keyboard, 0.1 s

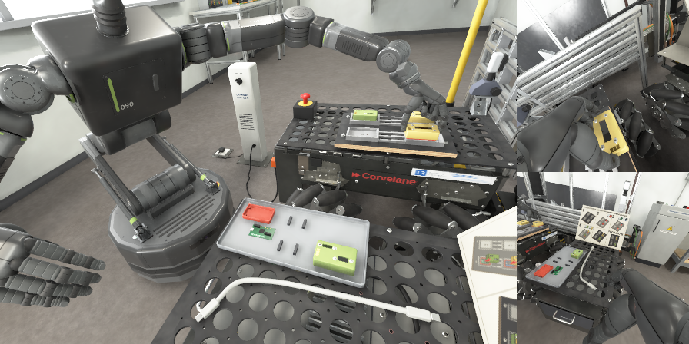R -320 290 226, 26 89 39, 90 -7 -43, 96, tips 15 -12 123, 21 106 124, 4 106 125, -13 107 122, -28 104 102. L 431 385 659, -6 98 -18, -94 1 35, 51, tips 15 -1 125, 15 -90 125, 6 -45 63, -10 -43 56, -22 -42 51. Base. Camera 473, -7 59 80, 99 12 0

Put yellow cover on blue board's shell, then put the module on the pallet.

L> d9 f3 w9 x15
